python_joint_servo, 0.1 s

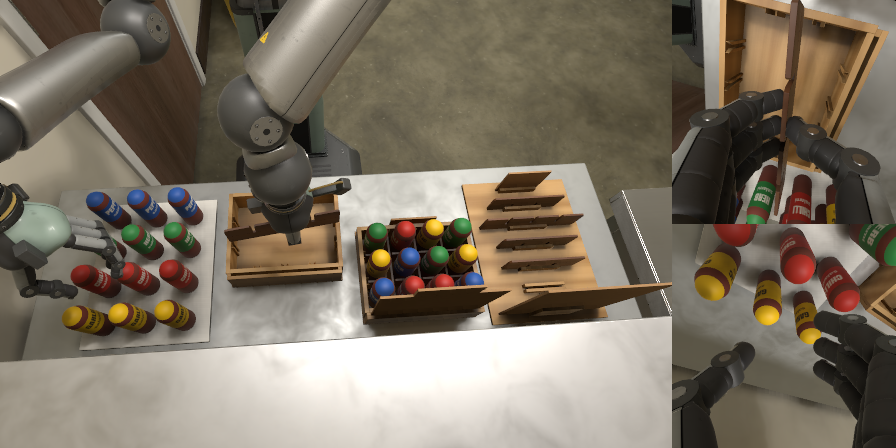R joints 32 -8 25 87 -21 -106 -126, 650 -275 212, 22 18 -96, -59 81 1, 48, tips 0 -33 145, 23 32 146, 0 32 146, -23 32 146. L joints 94 -1 -129 66 -58 29 -13, 558 21 156, -18 -2 -98, 98 12 -18, 0, tips 0 9 144, 23 -7 146, 0 -7 146, -23 -7 146. Torso joints 931. Base. Camera 832 68 769, -39 4 -92, 8 100 1
right.servo_j([0.559, -0.145, 0.437, 1.526, -0.360, -1.852, -2.204])
right.gripper.move(0.048)
right.move_thumb(0.000, -0.033, 0.145)
right.move_index(0.023, 0.032, 0.146)
right.move_middle(0.000, 0.032, 0.146)
right.move_ring(-0.023, 0.032, 0.146)
left.servo_j([1.645, -0.011, -2.247, 1.145, -1.004, 0.506, -0.234])
left.gripper.move(0.000)
left.move_thumb(0.000, 0.009, 0.144)
left.move_index(0.023, -0.007, 0.146)
left.move_middle(0.000, -0.007, 0.146)
left.move_ring(-0.023, -0.007, 0.146)
torso.move(0.931)
base.move(0.000, 0.000, 0.000)

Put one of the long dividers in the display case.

right.move_index(0.023, 0.032, 0.147)
right.move_middle(0.000, 0.032, 0.147)
right.move_ring(-0.023, 0.032, 0.147)
left.servo_j([1.572, -0.062, -2.236, 1.032, -1.039, 0.487, -0.389])
left.move_thumb(0.000, -0.015, 0.130)
left.move_index(0.023, 0.007, 0.140)
left.move_middle(0.000, 0.007, 0.140)
left.move_ring(-0.023, 0.007, 0.139)
